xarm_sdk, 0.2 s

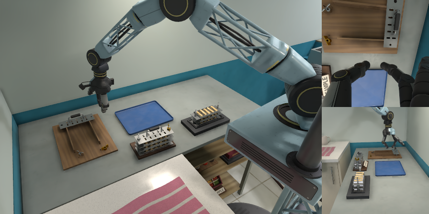R 791 437 953, 10 6 -99, 99 -10 9, 28, tips 0 -27 176, 30 122 159, 0 24 178, -30 123 159. Base. Camera -162 745 1590, 67 -49 -56, -58 -82 1
arm.set_servo_cartesian([791.1, 436.9, 952.9, 174.8, -3.8, 84.3])
arm.set_gripper_position(155)
arm.move_thumb(0.0, -26.9, 176.0)
arm.move_index(30.3, 122.2, 159.2)
arm.move_middle(0.0, 24.2, 178.0)
arm.move_ring(-30.3, 122.7, 158.8)
base.move(0.0, 0.0, 0.0)

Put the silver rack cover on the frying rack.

arm.set_servo_cartesian([826.8, 487.1, 946.6, 173.3, -5.3, 85.0])
arm.set_gripper_position(156)
arm.move_thumb(0.0, -27.0, 175.4)
arm.move_index(30.3, 125.9, 155.8)
arm.move_middle(0.0, 24.6, 177.7)
arm.move_ring(-30.3, 125.6, 156.9)
